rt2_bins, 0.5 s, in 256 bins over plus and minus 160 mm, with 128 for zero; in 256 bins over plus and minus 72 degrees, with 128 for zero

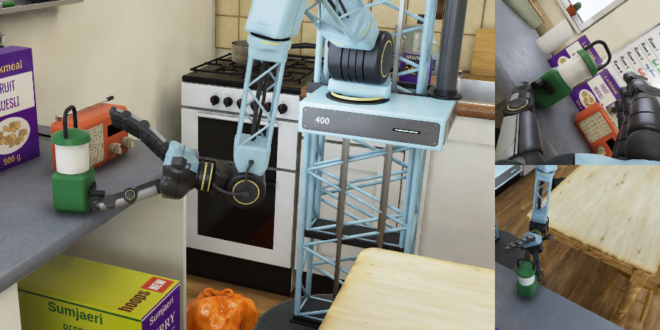R 628 -369 100, 38 -91 16, -58 -9 81, 152, tips 0 -94 176, 30 90 178, 0 90 178, -30 90 178. Camera 1741 360 555, -88 -34 -33, -37 93 3

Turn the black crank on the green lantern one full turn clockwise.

0 132 140 147 126 126 109 0 128 128 128 128 128 128 128 128 128 128 128 128
